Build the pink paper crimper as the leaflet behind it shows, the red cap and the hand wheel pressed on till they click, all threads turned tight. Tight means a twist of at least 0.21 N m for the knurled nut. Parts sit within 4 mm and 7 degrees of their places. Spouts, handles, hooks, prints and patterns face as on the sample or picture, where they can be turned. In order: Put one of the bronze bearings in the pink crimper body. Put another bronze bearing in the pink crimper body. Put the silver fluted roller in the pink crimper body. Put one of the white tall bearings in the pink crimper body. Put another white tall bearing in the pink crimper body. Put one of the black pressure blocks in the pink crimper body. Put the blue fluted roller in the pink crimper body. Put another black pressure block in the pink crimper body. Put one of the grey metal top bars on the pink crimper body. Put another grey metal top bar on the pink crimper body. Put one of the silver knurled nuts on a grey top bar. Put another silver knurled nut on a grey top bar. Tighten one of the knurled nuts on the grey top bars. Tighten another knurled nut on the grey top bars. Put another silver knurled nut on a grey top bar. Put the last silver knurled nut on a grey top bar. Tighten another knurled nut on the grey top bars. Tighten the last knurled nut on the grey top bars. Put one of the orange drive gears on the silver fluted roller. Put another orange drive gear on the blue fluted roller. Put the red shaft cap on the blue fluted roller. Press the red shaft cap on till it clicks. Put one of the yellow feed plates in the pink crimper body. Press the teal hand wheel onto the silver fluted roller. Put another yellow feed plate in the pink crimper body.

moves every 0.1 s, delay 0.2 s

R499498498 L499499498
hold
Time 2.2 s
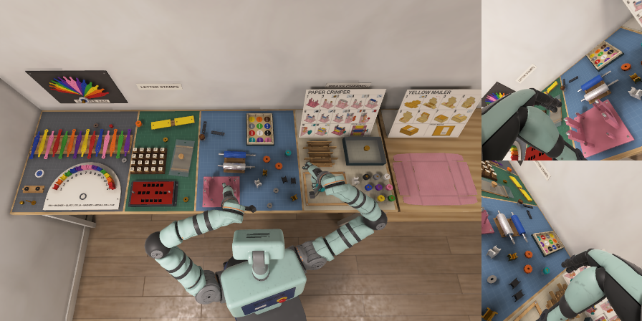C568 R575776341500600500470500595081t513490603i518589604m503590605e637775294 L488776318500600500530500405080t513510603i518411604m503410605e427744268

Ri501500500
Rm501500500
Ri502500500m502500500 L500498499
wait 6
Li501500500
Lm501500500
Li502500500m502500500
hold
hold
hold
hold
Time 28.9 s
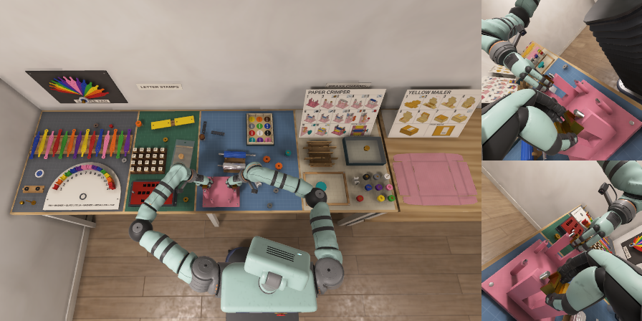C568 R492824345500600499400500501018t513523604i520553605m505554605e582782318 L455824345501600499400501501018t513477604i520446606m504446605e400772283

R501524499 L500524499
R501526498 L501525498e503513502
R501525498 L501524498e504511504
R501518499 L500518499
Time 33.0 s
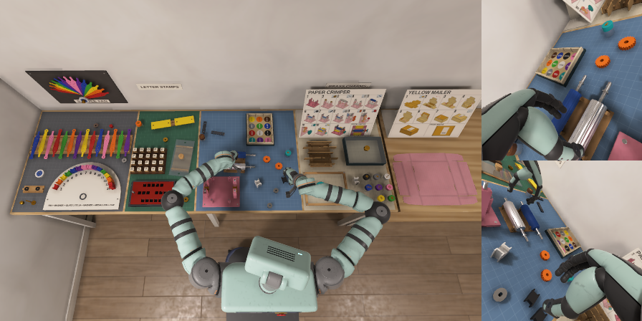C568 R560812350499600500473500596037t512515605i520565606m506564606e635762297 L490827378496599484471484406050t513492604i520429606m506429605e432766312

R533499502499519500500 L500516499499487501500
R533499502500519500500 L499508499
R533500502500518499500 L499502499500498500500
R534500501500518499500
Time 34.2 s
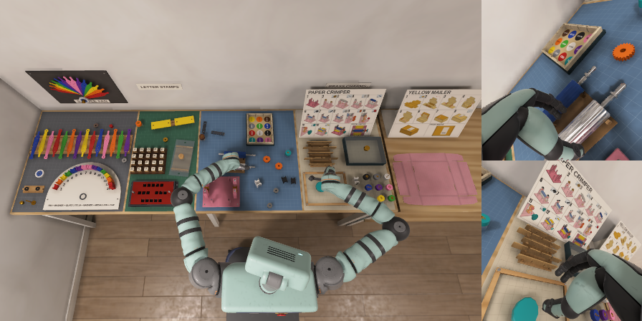C568 R607814354499600500556500583037t512515605i520565606m506564606e646757281 L492836379499598481497481402050t513492604i520429606m506429605e439768315

R533501502500518500500
R533501502500518500500
R534501501500519499500
R534501501500519499500
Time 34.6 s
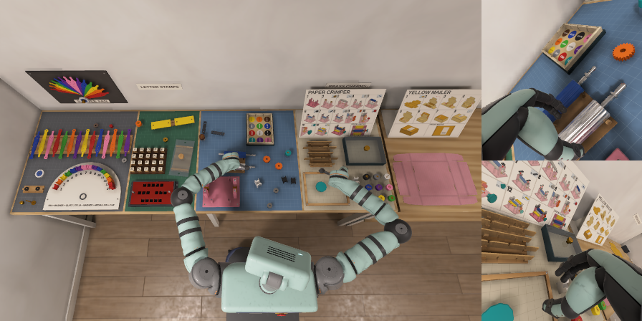C568 R622815355499600500577501563037t512515605i520565606m506564606e647757280 L492836379499598481497481402050t513492604i520429606m506429605e439768315

R533500502500518499500
R533500502500518499500e497501506
R533501502501519499500e496501507
R533500502501519499500e495502509
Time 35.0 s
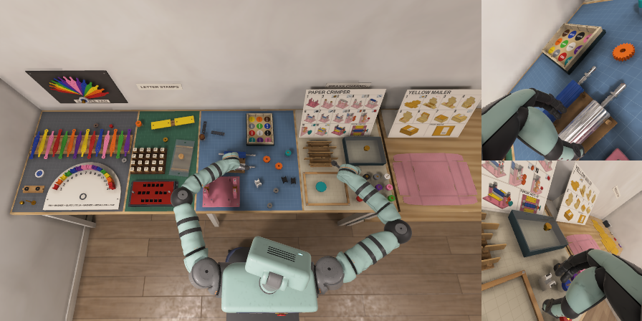C568 R638817356499600500592501539037t512515605i520565606m506564606e647757280 L492836379499598481497481402050t513492604i520429606m506429605e439768315

R531500502500517500500
R526500501500514500500
R519500500500511499500
R509499499500506499500
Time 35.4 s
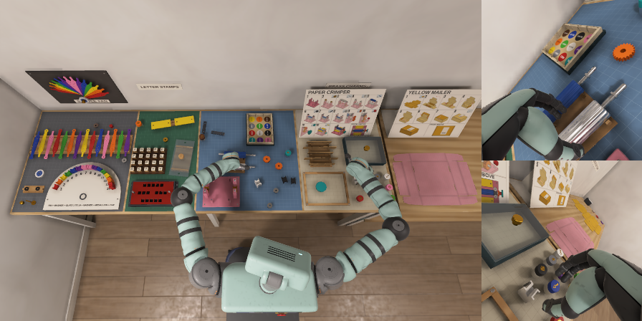C568 R653818357499600500599501511037t512515605i520565606m506564606e646758282 L492836379499598481497481402050t513492604i520429606m506429605e439768315

hold
R499497499
hold
hold
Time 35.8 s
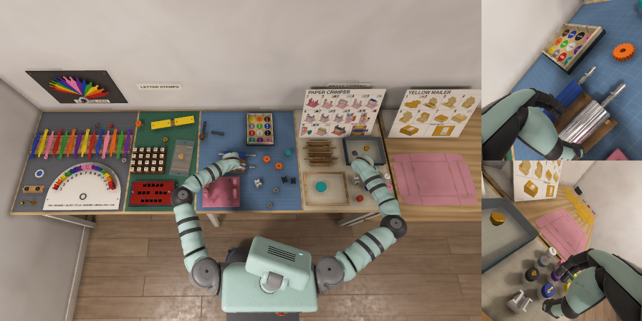C568 R658818358499600500600501500037t512515605i520565606m506564606e645759284 L492836379499598481497481402050t513492604i520429606m506429605e439768315

hold
R498498499
R497498499 L498499499
hold
hold
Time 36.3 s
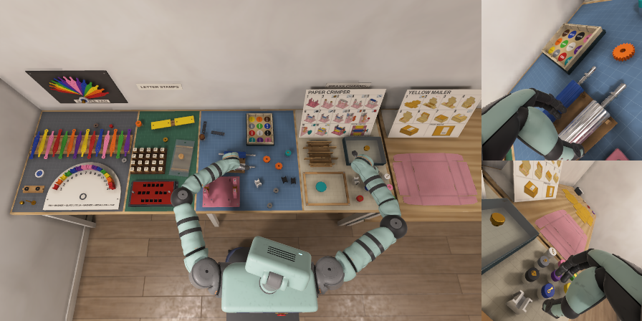C568 R658818358500600500600500501037t512515605i520565606m506564606e645759284 L492836379499598481497481402050t513492604i520429606m506429605e439768315

hold
L498504499500501500500
L497512500
L496520500500501500500
L497524500
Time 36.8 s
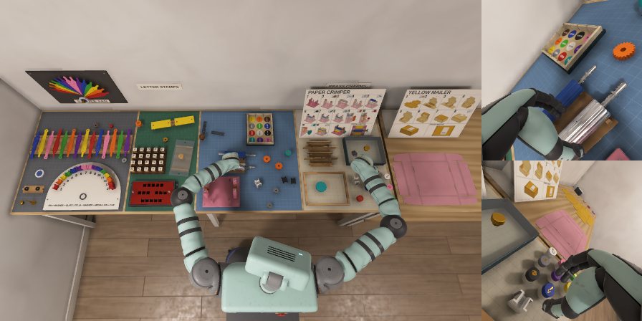C568 R658818358500600500600500501037t512515605i520565606m506564606e645759284 L492837379499598481496481402050t513492604i520429606m506429605e439769315

L499520499
L499513499
L499506498
hold
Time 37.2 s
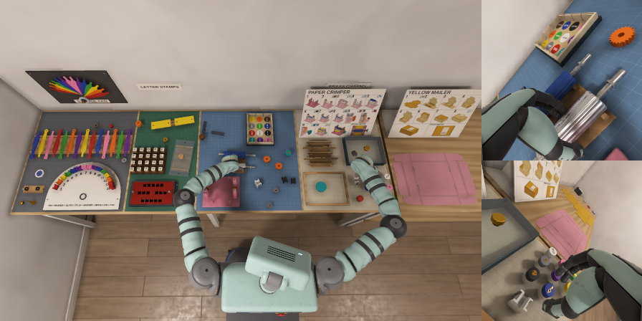C568 R658818358500600500600500501037t512515605i520565606m506564606e645759284 L491846380499598480495480402050t513492604i520429606m506429605e440775315

L499498499
hold
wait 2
L499499499t500494500i500504500m500505500
hold
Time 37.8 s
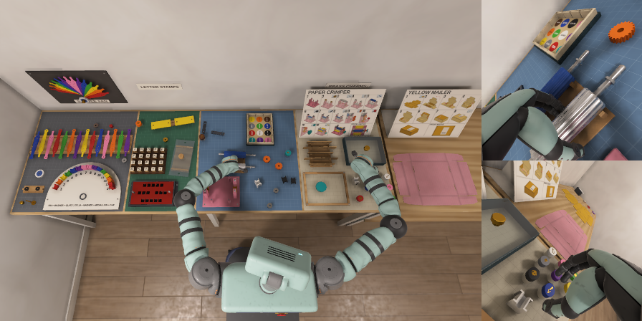C568 R658818358500600500600500501037t512515605i520565606m506564606e645759284 L491849380499598481495481402050t513492604i520429606m506429605e440776315

Li500504500m500505500
Lt500496500i500505500m500505500
Lt500496500i500505500m500505500
Lt500496500i500505500m500505500
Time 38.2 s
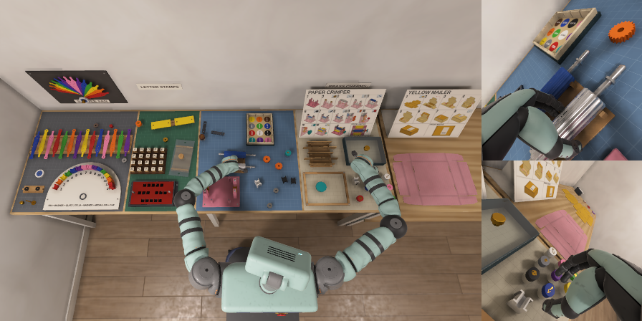C568 R658818358500600500600500501037t512515605i520565606m506564606e645759284 L491849380499598481495481402040t513487604i520433606m506434605e440776315

Lt500496500i500506500m500499500
Lt500501500i500501500m500501500
Lt501488498i499506499m500507498
Lt502476493i499512497m499513496
Lt503467488i498517495m499516494
L499490498t503469488
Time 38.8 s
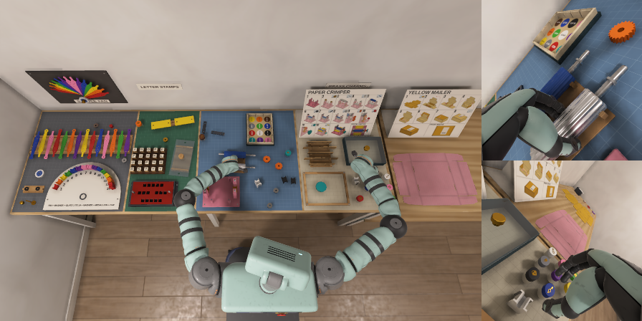C568 R658818358500600500600500501037t512515605i520565606m506564606e645759284 L491849380499598481495481402033t513484605i520438606m506438605e440776315

L499480499t503468488i498518495m499517494
L499468499501500500500
L499457497m500517494
L496451493503500499500
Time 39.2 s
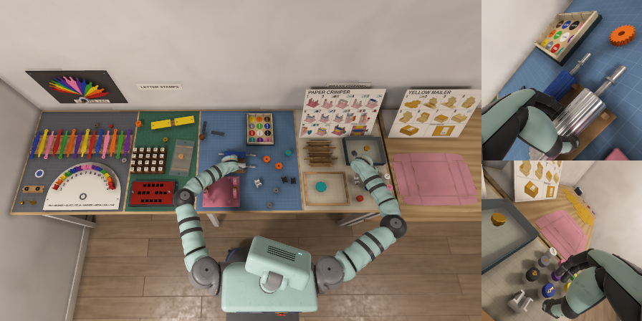C568 R658818358500600500600500501037t512515605i520565606m506564606e645759284 L491846380499598481495481402030t513481604i519439605m505439605e439774315

L491449487505499499500e481470491
L483453478505498499500e474469485
L477459468505498499500
L475467460505499500500
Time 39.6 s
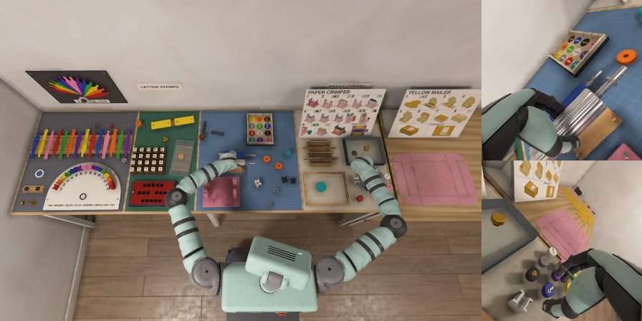C568 R658818358500600500600500501037t512515605i520565606m506564606e645759284 L489826377500599486496486401030t513482604i520439605m506439605e433763312

L475475456505499500500
L478488451505498499500
L482500450505498499500
L488515462503499500500
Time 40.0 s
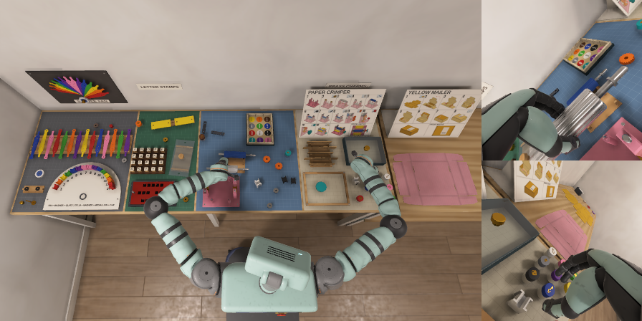C568 R658818358500600500600500501037t512515605i520565606m506564606e645759284 L479812362501600494498494400030t513482604i520439605m506439605e416752300

L493527478
L497534490500500500500
L499535497
L500528498
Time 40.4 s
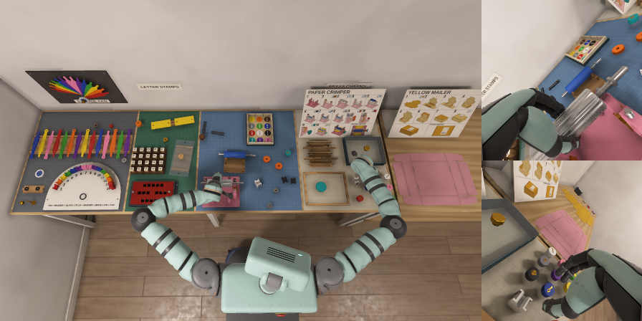C568 R658818357500600500600500501037t512515605i520565606m506564606e645759284 L473819346502600500500500400030t513482604i520440605m506439605e407754291

L500518498
L500508498
hold
hold
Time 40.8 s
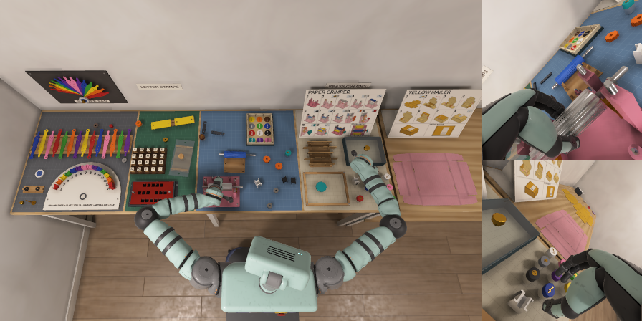C568 R658818358500600500600500501037t512515605i520565606m506564606e645759284 L473832346502600500500500400030t513482604i520440605m506439605e408762293

hold
hold
hold
L499499499500500499500e501498501
L500501500499501498500
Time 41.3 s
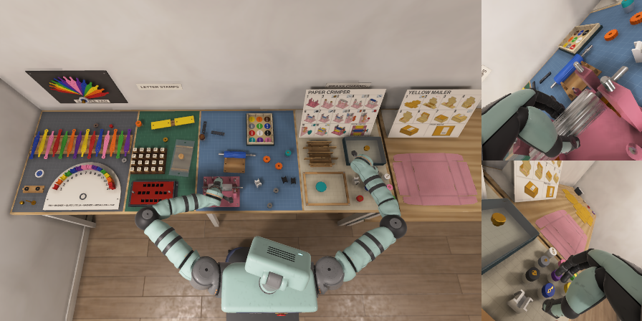C568 R658818358500600500600500501037t512515605i520565606m506564606e645759284 L473833346502600500500500400030t513482604i520440605m506439605e408763293

L500503500499501498500
L499502499
L499502499
L500503499
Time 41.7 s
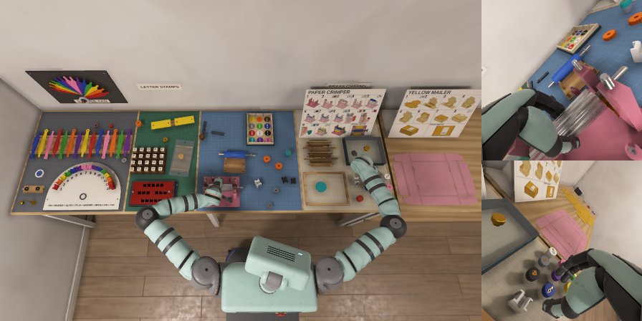C568 R658818358500600500600500501037t512515605i520565606m506564606e645759284 L473835346504600499499499400030t513482604i520440605m506439605e408763293

L500503499
L500502499
L500502498
L500503498
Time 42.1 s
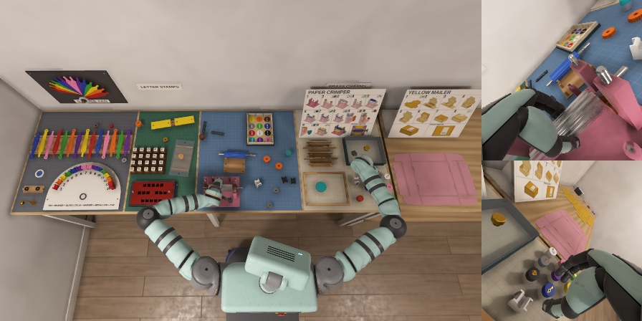C568 R658818358500600500600500501037t512515605i520565606m506564606e645759284 L473837346504600499499499400030t513482604i520440605m506439605e408764294

L500503499
L500502499
L499502499
L499503499
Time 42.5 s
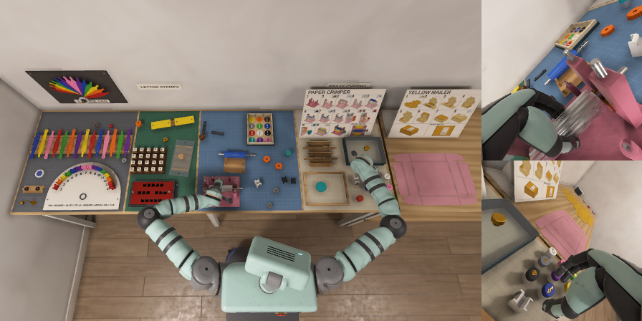C568 R658818358500600500600500501037t512515605i520565606m506564606e645759284 L473839346504600499499499400030t513482605i520440605m506439605e408766294

L500503499
L500502499
L499501499
hold
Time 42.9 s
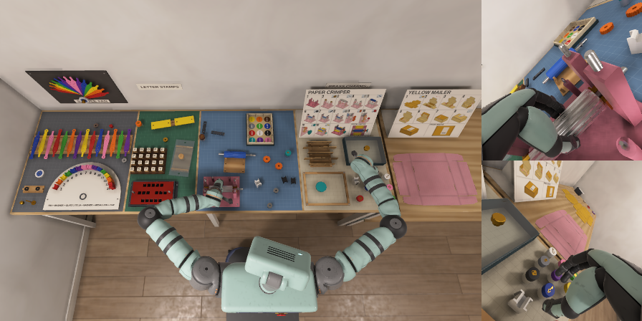C568 R658818358500600500600500501037t512515605i520565606m506564606e645759284 L473841346504600499499499400030t513482605i520440605m506440605e408767294

L500497499
hold
L499498499
hold
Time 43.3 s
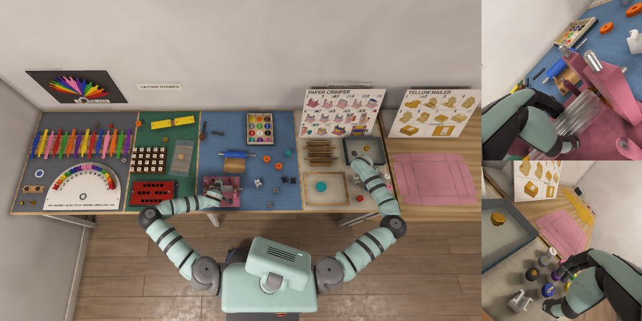C568 R658818358500600500600500501037t512515605i520565606m506564606e645759284 L473842346504600499499499400030t513482605i520440605m506440605e408767294

hold
hold
R499506499 L500499499
R499515499 L500500499t502474492i499513497m499512497
R499526499500499500500 L500501499t500491498i500504499m500504499
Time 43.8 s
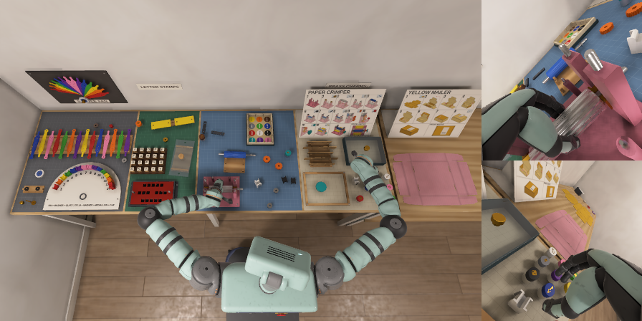C568 R658819358500600500600500501037t512515605i520565606m506564606e645759284 L473842346504600499499499400030t513482605i520440605m506440605e408767294

R498533499 Lt500501500i500499500m500499500
R498528499500499500500 Lt500501500i500499500
R499519499 L499499499t500502500i500498500m500498500
R500508499 L499497499t500502500i500497500m500497500
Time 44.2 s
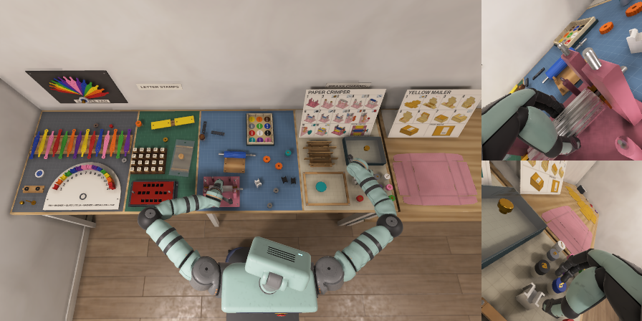C568 R657831358500600499600500502037t512515605i520565606m506564606e644764286 L473842346504600499499499400032t513484605i520439605m506439605e408768294

R499501499 L499495499t500506500i500494500m500494500
L499490499t500508500i500492500m500492500
L499482499t500506500i500495500m500495500
L499471499t500502500
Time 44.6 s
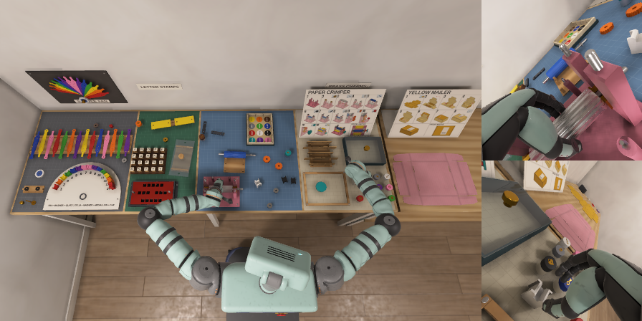C568 R657835358500600499600500502037t512515605i520565606m506564606e644766287 L473841346504600499499499400041t513488605i520434605m506434605e408767294

L499462499
L500454499500501500500
L505452500500502500500t500497500i500503500m500503500
L517464502500508500500t500495500i500505500m500505500
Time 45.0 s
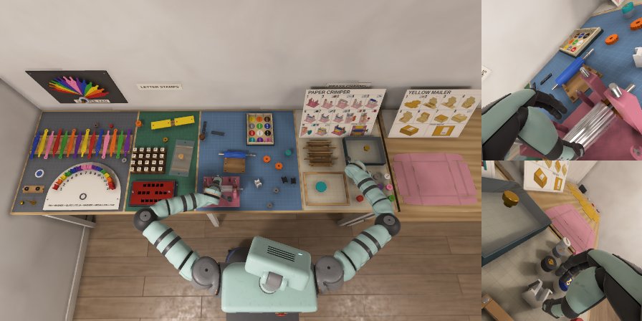C568 R657835358500600499600500502037t512515605i520565606m506564606e644766287 L473827346504600499498499400048t513492605i520430605m506431605e407761292

L529479505500515500500t500495500e514492514
L536489507500518500500t500492499i500503499m500503499e519497520
L538494507501519501500t500499500i500501500m500501500
L537495506501519501500t500492499i500505500m499505500
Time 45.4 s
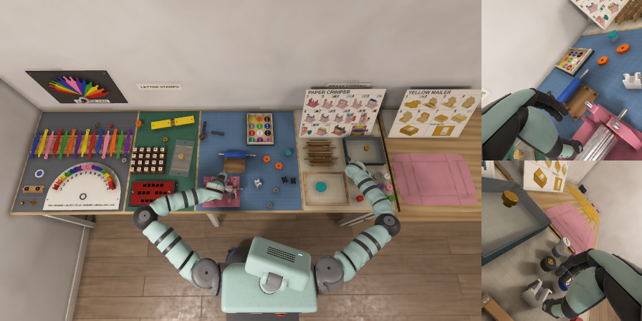C568 R657835358500600499600500502037t512515605i520565606m506564606e644766287 L482814347503600499482499402039t513487605i520435605m506435605e409753293

L537495505501518500500t500501500i500500501m500500501
L537499505501518499500t500502500i500499500
L535503505501519500500
L532509505501519500500m500499500
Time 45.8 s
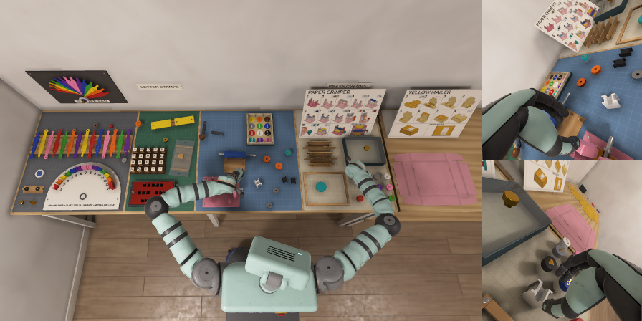C568 R657835358500600499600500502037t512515605i520565606m506564606e644766287 L499813351502600499455500411033t513483604i520437606m505437605e418754302

L530514505501519500500
L528520505501519500500
L526525504501518499500
L521528503501518499500
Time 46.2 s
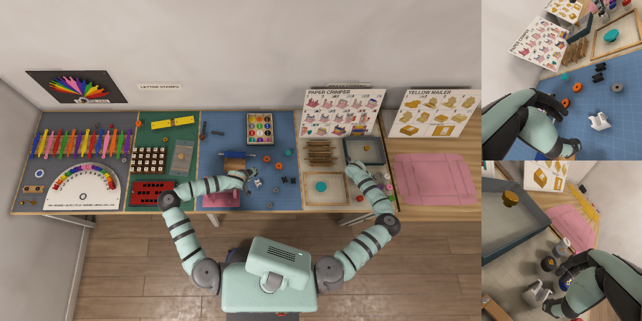C568 R657835358500600499600500502037t512515605i520565606m506564606e644766287 L514818353500600499431500428037t513486604i520436605m506436606e428759310

L515529502501518500500
L507525500501515500500
L501518499501510500500
L499509498501505500500
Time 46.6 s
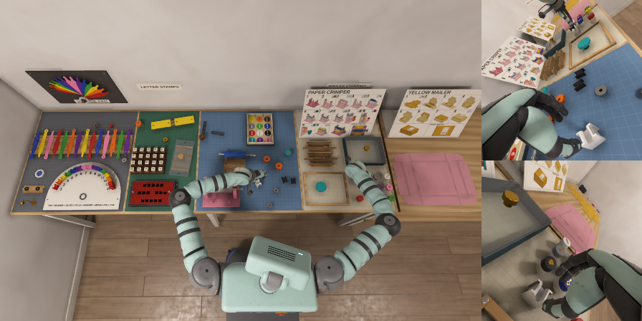C568 R657835358500600499600500502037t512515605i520565606m506564606e644766287 L523831355500600500414500449037t513486604i520436605m506436606e437770314

hold
L499499499
hold
R499499499 L499500499
R500505500 L499505500500501500500
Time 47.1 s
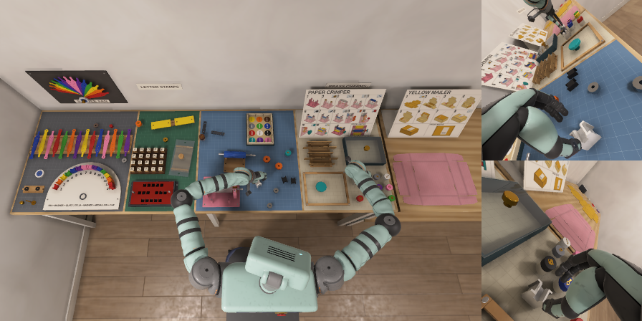C568 R657835358500600499600500502037t512515605i520565606m506564606e644766287 L523835355500600500411500455037t513486604i520436605m506436606e437774314

R500511500501499500500 L499511501
R500519500 L499519501
R500523500 L499524500e506514500
R500519500 L499521499500501500500
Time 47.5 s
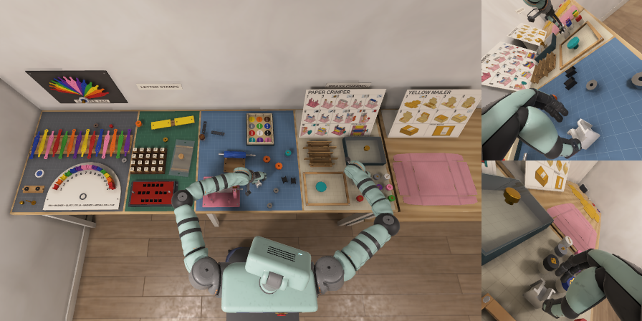C568 R657838358500600500600500503037t512515605i520565606m506564606e644768287 L523838356500600500410500456037t513486604i520436605m506436606e438776314

R500512499 L499513499
R499505498 L499506498
R499500498
R499498499500500499500
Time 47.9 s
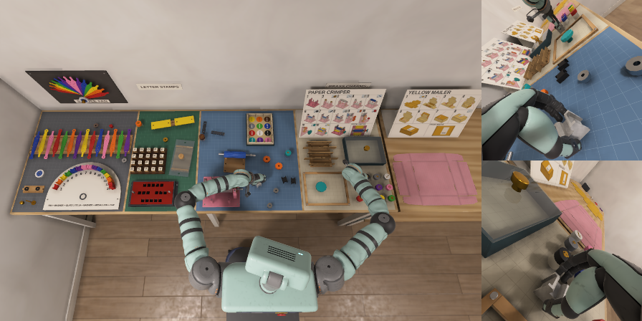C568 R658847359499600500600501503037t512515605i520565606m506564606e642773289 L523847356500600500410500457037t513486604i520436605m506436606e440781314

hold
hold
Rt500504500i500496500m500496500 Lt500497500i500503500m500503500
Rt500506500i500494500m500494500 L499499499t500495500i500505500m500506500
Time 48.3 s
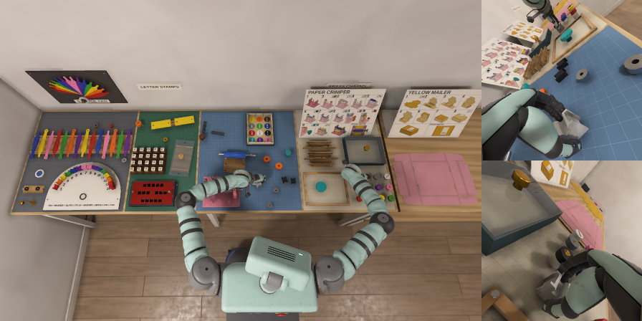C568 R658848358500600500600500503037t512515605i520565606m506564606e642773289 L523848356500600500410500457037t513486604i520436605m506436606e440782314

R499498498i500494500m500494500 Li500505500
Rt500505500i500494500m500494500 Lt500496500i500505500m500506500
Rt500505500i500494500m500494500 Lt500496500i500505500m500506500
R499498499i500494500m500494500 Li500505500m500506500
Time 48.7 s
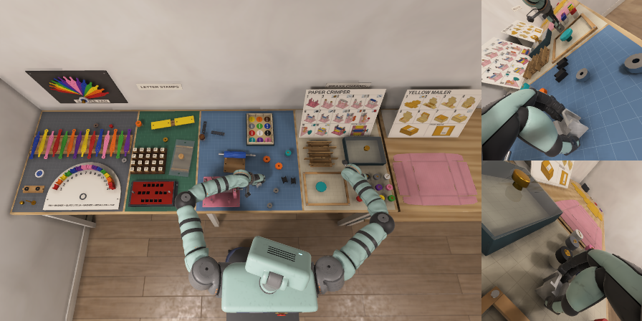C568 R658848358500600500600500503026t512520605i520559606m506558606e642773289 L523848356500600500410500457028t513481604i520440605m506441606e440782314

Rt500499500i500494500m500499500 Lt500496500i500505500m500506500
Rt501508498i499496499m500496498 Lt500501500i500505500m500501499
Rt502517495i498494497m499493496 Lt500496499i500501499m500503498
Rt503523492i498492496m499490495 Lt501488497i499504498m499506497
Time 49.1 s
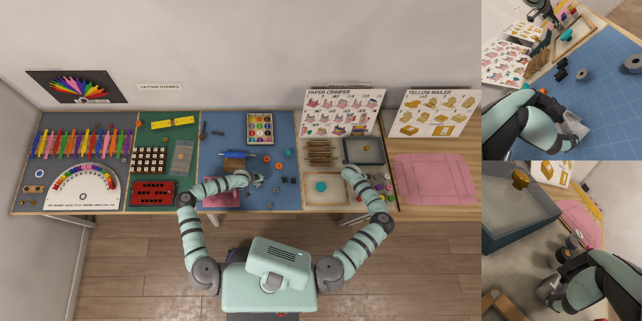C568 R658848358500600500600500503021t512520605i521553606m506554606e642773289 L523848356500600500410500457021t513480605i520446606m506447606e440782314

R499497499m499491496 L499497499t502480494i499507497m499509496
R499490499t502521493i499490497m500490496 L499490499t502479493i499509497m499510496
R499481499 L499481498
R499470499500499500500 L499470498t501481494
